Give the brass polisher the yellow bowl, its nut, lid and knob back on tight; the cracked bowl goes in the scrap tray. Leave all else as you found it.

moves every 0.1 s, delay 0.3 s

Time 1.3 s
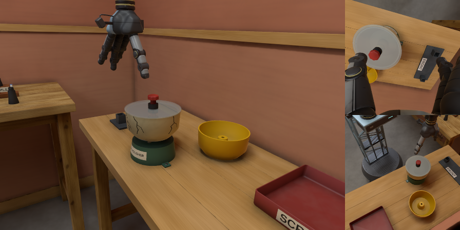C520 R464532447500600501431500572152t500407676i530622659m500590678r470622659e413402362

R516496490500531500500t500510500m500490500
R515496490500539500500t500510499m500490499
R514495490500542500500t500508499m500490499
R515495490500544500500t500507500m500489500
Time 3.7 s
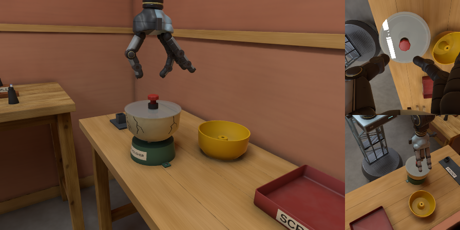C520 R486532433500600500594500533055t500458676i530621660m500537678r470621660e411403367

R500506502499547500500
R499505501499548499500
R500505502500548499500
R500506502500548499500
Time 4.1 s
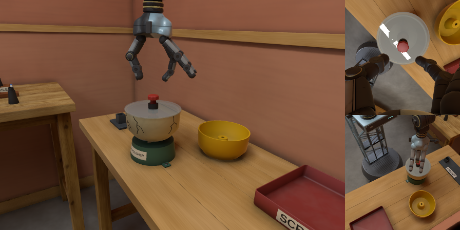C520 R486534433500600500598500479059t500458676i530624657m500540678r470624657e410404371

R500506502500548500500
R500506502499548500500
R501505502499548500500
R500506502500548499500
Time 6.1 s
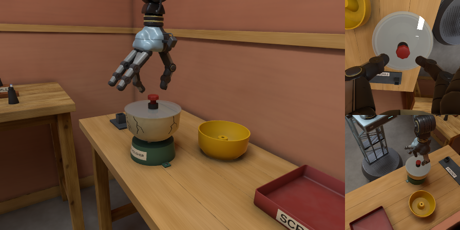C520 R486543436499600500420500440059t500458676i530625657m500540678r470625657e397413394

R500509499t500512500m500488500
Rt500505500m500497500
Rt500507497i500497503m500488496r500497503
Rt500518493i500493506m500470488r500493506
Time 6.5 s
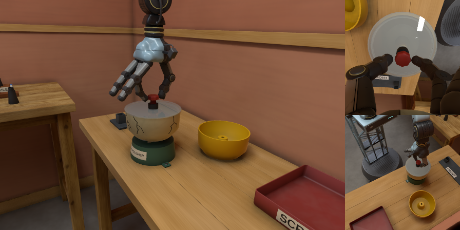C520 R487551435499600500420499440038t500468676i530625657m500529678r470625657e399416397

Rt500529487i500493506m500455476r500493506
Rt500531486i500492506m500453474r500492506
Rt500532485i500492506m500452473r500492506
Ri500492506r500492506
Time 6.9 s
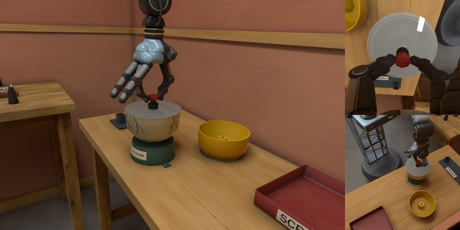C520 R486552435499600500420499440029t500473675i530621661m500525677r470621661e400416397

Ri500492505r500492505
Ri500492505r500492505
Ri500492505r500492505
R500499500500496499500i500492505r500492505
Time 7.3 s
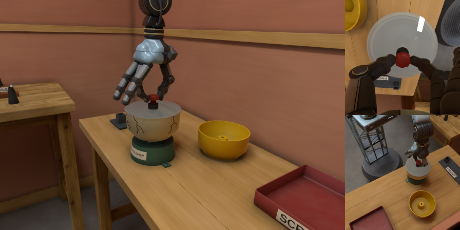C520 R486552435499600500420499440028t500474675i530611667m500525677r470611667e400416397

R500499500500490499500
R500499500500481500500
R500499500500472500500
R500499500500463500500
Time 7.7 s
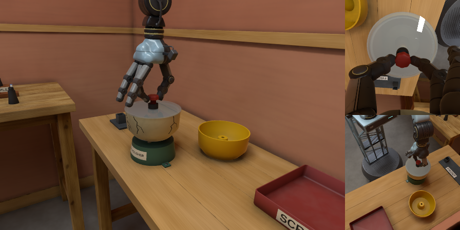C520 R486552435500600500422500437028t500474675i530602673m500525677r470602673e400416397

R500499500501456500500
R501499500501451500500
R501499500501450500500
R501499500501450500500
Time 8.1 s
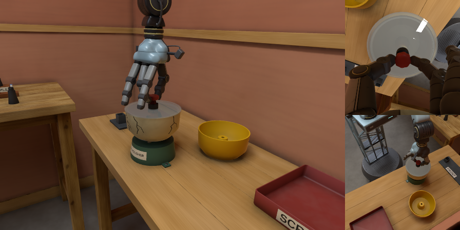C520 R486552435500600499454499411028t500474674i530600675m500525677r470600675e402414394

R501498500501451500500
R501498500501451500500
R501498501501450500500
R501498501501450501500
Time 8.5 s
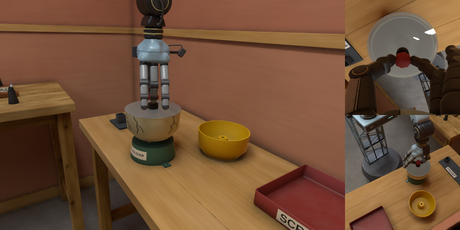C520 R486552435500600499522499403028t500474674i530600675m500525677r470600675e408412388

R501498501501451501500
R501498501501451500500
R501498501501450500500
R501498501501450501500
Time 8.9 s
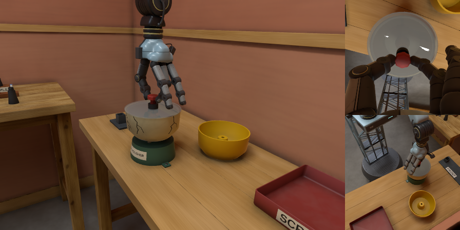C520 R486552435500600499580500440028t500474674i530600675m500525677r470600675e413410382

R501498501500451501500
R500498501501451501500
R500498502501450501500
R500498501501450501500
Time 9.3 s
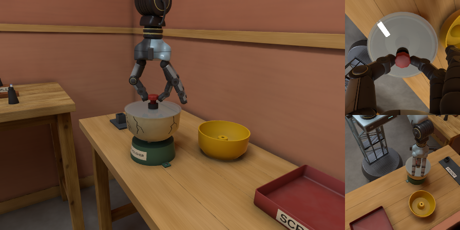C520 R486551435501600500600499505028t500474675i530600675m500525677r470600675e417409376

R500498502500451501500
R500498502500451501500
R500498501500451501500
R500498501500450501500
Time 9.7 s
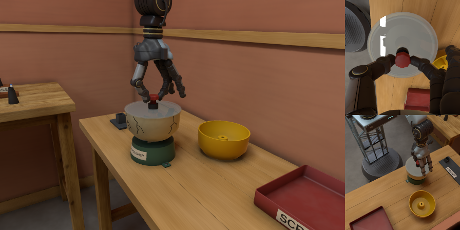C520 R487551435501600500573499568028t500474675i530600675m500525677r470600675e423409371

R499498501500450501500
R499498501500450501500
R499498501500451500500
R499498501500451500500
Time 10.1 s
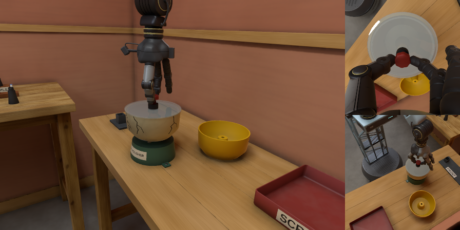C520 R487551435500600500512500599028t500474675i530600675m500525677r470600675e428410365

R499498501500451500500
R499498501499450501500
R499498501499450501500
R499498500500450500500e518507484
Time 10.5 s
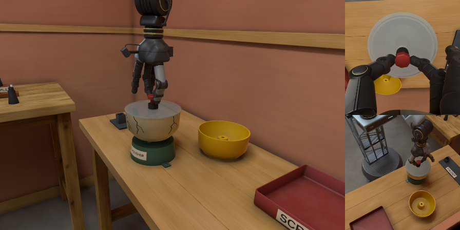C520 R487551435500600501446499584028t500474675i530600675m500525677r470600675e433411360

R499498500500451500500
R500498500500451500500
R500498500500451500500
R500498500500450500500
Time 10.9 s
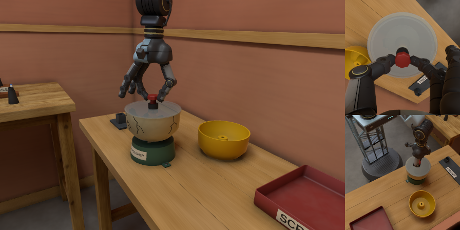C520 R487551435500600500404500529028t500474675i530600675m500525677r470600675e440413354

R500498500500450500500
R500498500500454500500
R500498500500459500500
R500498500500471500500
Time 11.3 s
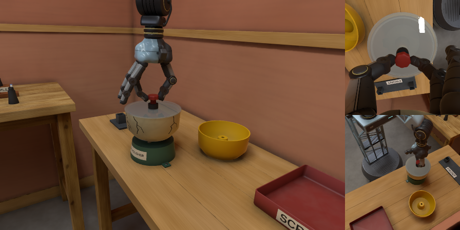C520 R486551435500600500408500461028t500474675i530600675m500525677r470600675e447417348

R500498500500485500500
hold
hold
R501498500500502500500t500524490i500499500m500462482r500499500
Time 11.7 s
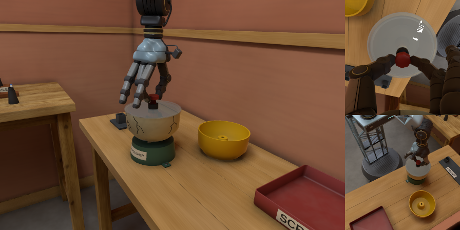C520 R486551435500600499438499421028t500474675i530600675m500525677r470600675e452420344

R501498500500503500500t500508498i500499500m500486496
R501499500500507500500t500499500i500501500m500499500r500501500
R500499500501511500500i500501500m500500499r500501500
R500499500500521499500m500500499
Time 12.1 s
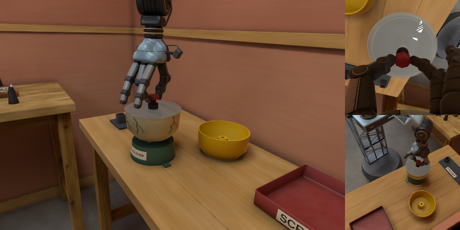C520 R486551435500600499439499421028t500474675i530599675m500525677r470599675e453421343

R500500500500531499500t500499499
R500500500500541500500t500497500m500501500
R500500499500547500500t500495500m500503500
R500500499500549500500m500503500
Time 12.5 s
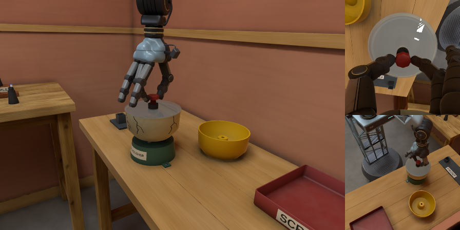C520 R487551435500600500423500436033t500472675i530600675m500528677r470600675e451419344

R499500500500549499500t500498500i500502499r500502499
R500500500500549499500t500498500i500512492r500512492
R500499499500550500500t500498501i500518488m500501501r500518488
R500499500500550500500i500517488r500517488
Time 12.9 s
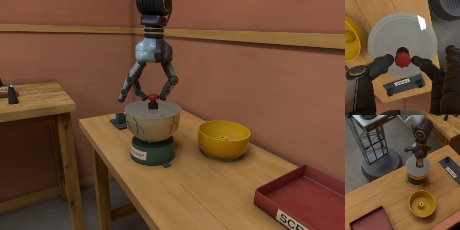C520 R487551435500600500400500495039t500468675i530600675m500531677r470600675e445416350

R500500500499549500500i500514490r500513490
R500500500499549500500i500508493m500501500r500508493
R500500500500549500500t500499500i500505495r500506495
R500499499500550499500i500503497
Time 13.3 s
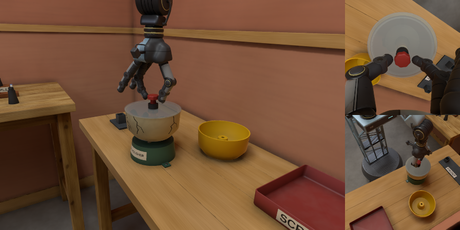C520 R487551435500600501421499561042t500466676i530617663m500532678r470617663e438412356

R499499500500549499500
R499499501500549500500
R500500500500549500500
R501500499499550500500
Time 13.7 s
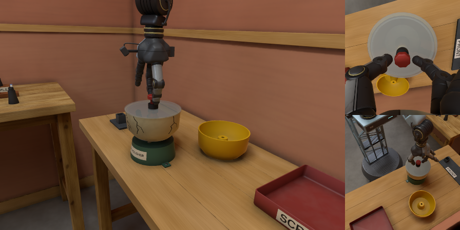C520 R487551435500600501479499598044t500465676i530624657m500533678r470625657e432411361

R500500500499549500500
R500500500500549499500
R500500500500549499500
R499500500500550500500
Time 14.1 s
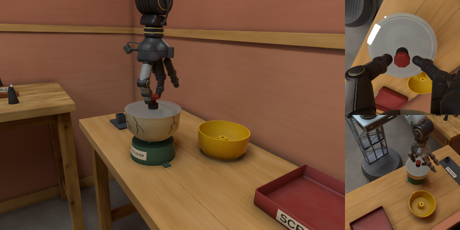C520 R487551435500600500547500588044t500465676i530624657m500533678r470625657e426409367

R500500500500550500500
R500500499499549500500
R500499500499549499500
R500500501499549499500
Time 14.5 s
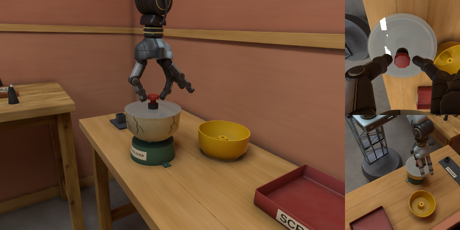C520 R486551435500600501593500537044t500465676i530624657m500533678r470625657e421409372

R499500500500549500500
R500500499500549500500
R500500499500549500500
R500500501499549499500
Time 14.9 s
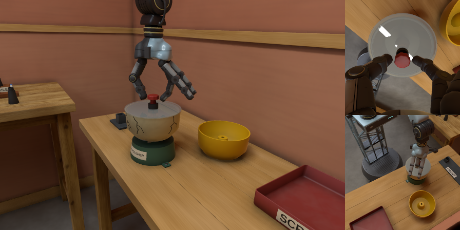C520 R487551435500600500595500469044t500465676i530624657m500533678r470625657e416410378

R500500501499550499500
R500500500500550499500
R500500500500549500500
R500500500500549500500e490504512
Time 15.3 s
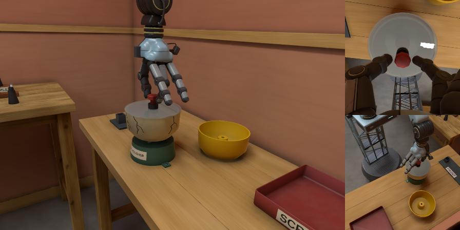C520 R487551435500600500553500415044t500465676i530624657m500533678r470625657e411411383

R500500501499549500500
R500500500499549500500
R500500499500548500500
R500500500500544500500
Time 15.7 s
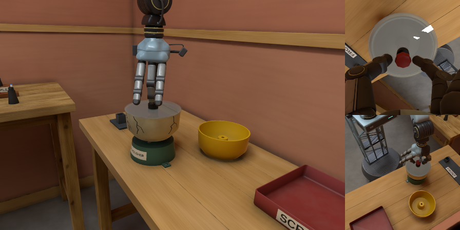C520 R487551435500600500486500401044t500465676i530624657m500533678r470625657e406412389

R500500499499537500500
R500500500499522500500
hold
hold
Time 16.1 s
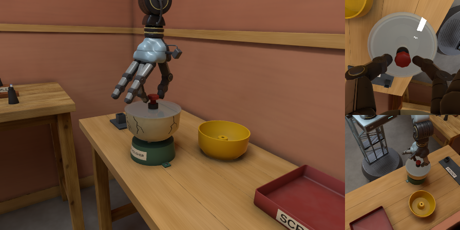C520 R486551435499600500429500430044t500465676i530624657m500533678r470625657e401415395

hold
hold
Rt500503500m500496500
Rt500507500m500493500
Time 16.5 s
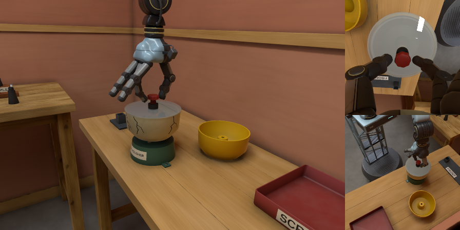C520 R486551435499600500420499440044t500465676i530624657m500533678r470625657e399416397

Rt500510500m500490500
Rt500505500m500495500
Rt500505500m500500499
Rt500503499i500499501m500492498r500499501
Rt500511496i500496504m500480493r500496504
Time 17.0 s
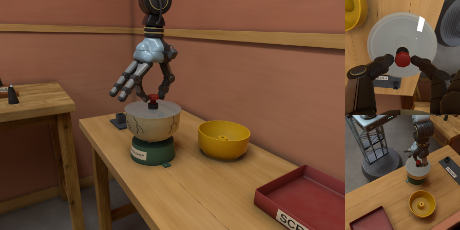C520 R486551435499600500421499439034t500470676i530624657m500527678r470625657e399416397

Rt500518493i500493506m500470488r500493506
R500499500500493500500t500519493i500492506m500469487r500491507
R500499500500480500500t500519493i500492506m500469487r500490507
R500499500501466500500i500492506r500494505
R501499500501456500500i500492505r500498502
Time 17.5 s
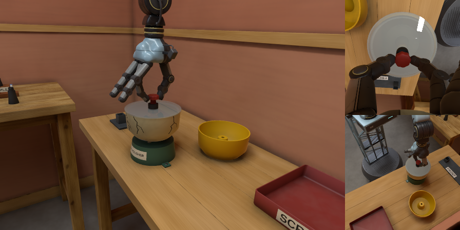C520 R486551435499600500421499439029t500473675i530621660m500525678r470621661e399416397

R501499500501451500500i500492505
R501499500500449500500i500492505r500499500
R501499500500449500500i500492505
R501499500501449500500i500492505
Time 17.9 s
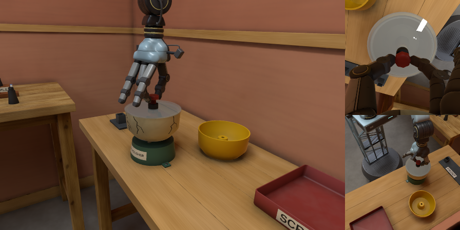C520 R486551435499600500452499412028t500473675i530611667m500525678r470609670e403414393

R501499500501450500500i500492504
R501499501501450500500
R501499501501449500500
R501499501501449501500i500497501
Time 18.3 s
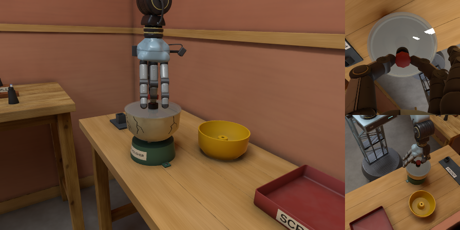C520 R486551435500600499521499402028t500473675i530602673m500525678r470603673e408412387

R501499501500449501500
R501499501500450500500
R500499501501450500500
R500499501501449501500
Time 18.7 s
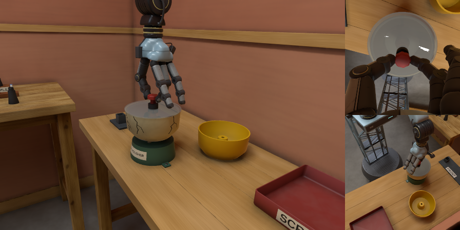C520 R486551435500600500580499440028t500473675i530596676m500525678r470602674e413410381

R500499501501449501500
R500499501500450501500
R500499501500450501500
R500499502500449501500
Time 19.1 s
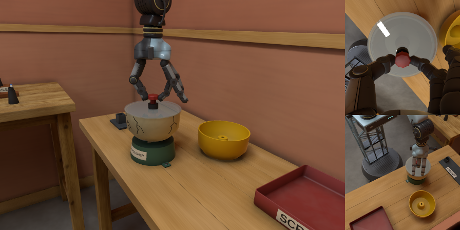C520 R486551435501600500600499506028t500473675i530594676m500525678r470602674e418409375

R500499501501449501500
R499499501501450501500
R499499501500450501500
R499499501500449500500
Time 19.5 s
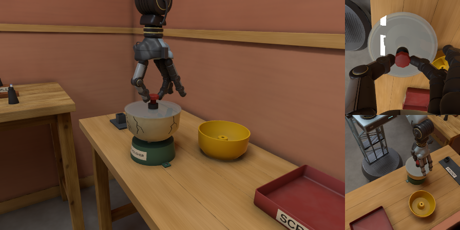C520 R487551435501600500571500570028t500473676i530594676m500525678r470602674e423409370

R499499501500449500500
R499499500500450501500
R500499500500450501500
R500499500500450501500
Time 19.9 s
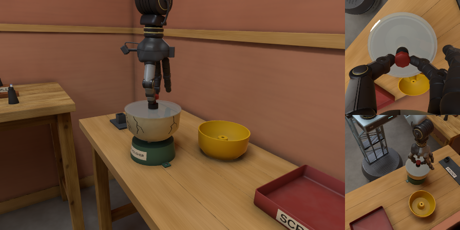C520 R487551435500600500508500600028t500473676i530594676m500524678r470602674e428410365

R499499500500449500500e517506484
R500499500500449500500
R500499500500450501500
R500499500500450501500
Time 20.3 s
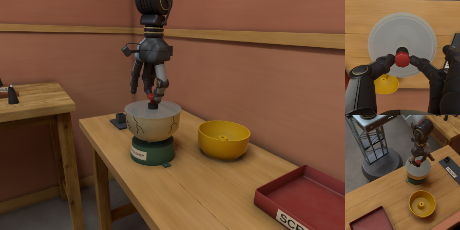C520 R487551435500600501441499581028t500473676i530594676m500524678r470602674e434411359

R500499500500450500500
R500499500500449500500
R500499500500449500500
R500499500500450501500
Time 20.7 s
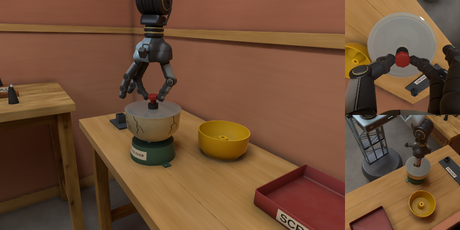C520 R486551435499600500403499523028t500473676i530594676m500524678r470602674e441414353

R501499500500453501500
R501499500500458500500
R501499500501470500500
R501499501501486500500
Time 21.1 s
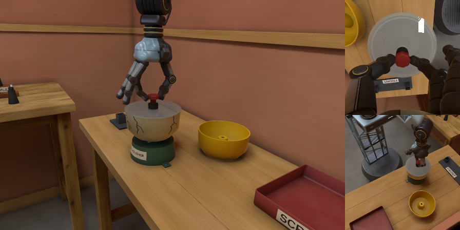C520 R486551435500600500411499454028t500473676i530594676m500524678r470602674e448417347

hold
R501499501500500500500
hold
hold
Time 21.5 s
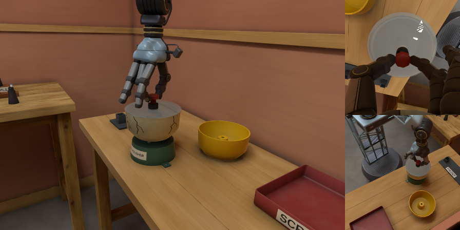C520 R486551435500600500439500421028t500473675i530594676m500525678r470602674e452420343

R500500500500500500500
hold
hold
hold
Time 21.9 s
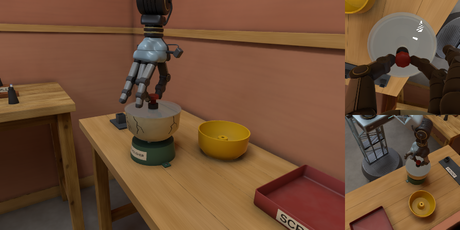C520 R486551435499600500440499420028t500473675i530594676m500525678r470602674e453421343

R500500500500500500500
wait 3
Rm500471489r500506497
R500499500500502500500t500509497m500486496r500503498
R501499500500504499500t500499500m500499500r500499500
R501499500500507499500m500500499r500496503
R500499500500512500500t500499500m500500499r500499501
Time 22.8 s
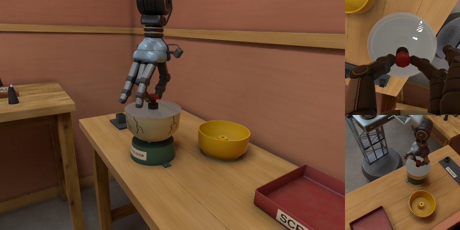C520 R486551435499600499440499420028t500473675i530594676m500525678r470603674e453421343

R500500500500521500500t500499500m500500499
R500500500500531500500t500498500i500504498m500501500r500501499
R499500500500540499500t500494500i500509496m500505500r500505497
R500500500500546499500t500493500i500519490m500505500r500508495
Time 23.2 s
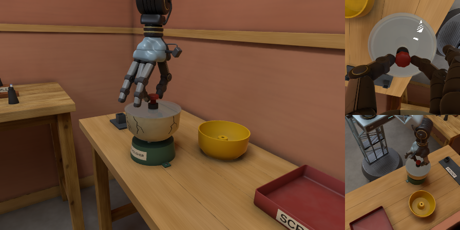C520 R486550435500600499433499426032t500472676i530594676m500527678r470602674e451420344

R500500500500549499500t500495500i500520488r500516489
R500499500500549500500t500498500i500516489r500511492
R500499500500549500500i500512491r500513489
R500499499500549500500i500508493r500510491
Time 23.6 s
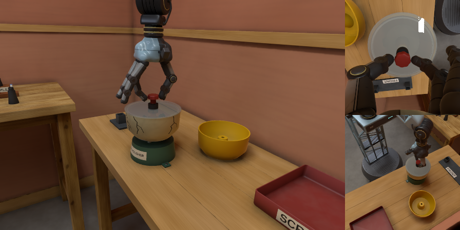C520 R486551435500600500405500470040t500467676i530604672m500531678r470605672e446416349

R500500500500550499500
R500500500500550499500i500501498r500505496
R500500500499549500500i500503497
R500499499500549500500i500503497
